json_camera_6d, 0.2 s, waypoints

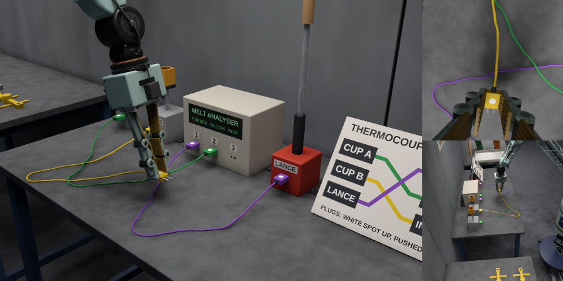R -132 65 1109, 22 95 24, 55 -32 77, 25. Base. Camera 585, 0 -92 -39
{"arm": {"position": [-0.132, 0.065, 1.109], "rotation": [-0.806, 0.033, 0.592, 0.551, -0.323, 0.769], "gripper": 0.025}, "base": [0.000, 0.000, 0.000]}

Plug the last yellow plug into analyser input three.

{"arm": {"position": [-0.097, 0.050, 1.127], "rotation": [-0.932, 0.147, 0.332, 0.255, -0.385, 0.887], "gripper": 0.000}, "base": [0.000, 0.000, 0.001]}
